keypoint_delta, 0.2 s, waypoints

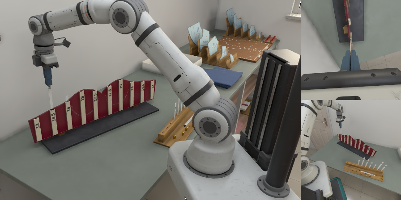R -380 485 1064, 0 100 0, 67 0 -74, 1. Base. Camera 768, 2 46 89, 100 -4 0

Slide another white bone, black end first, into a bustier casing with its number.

R501501500502500496496500503 B500500500
